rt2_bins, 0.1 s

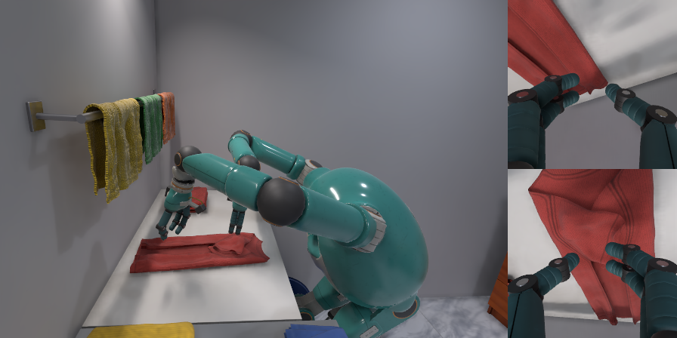R 422 -2 882, 12 -18 -98, 14 98 -16, 30, tips 0 -24 145, 12 23 146, -12 23 146. L 618 128 934, 25 -12 -96, 48 88 2, 30, tips 0 24 146, 12 -23 147, -12 -23 147. Base. Camera 474 868 1356, -11 -95 -29, -99 10 6

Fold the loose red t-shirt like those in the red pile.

0 127 124 132 134 133 133 194 128 128 128 128 128 128 128 128 128 122 133 129 131 130 121 194 128 128 128 128 128 128 128 128 128 128 128 128
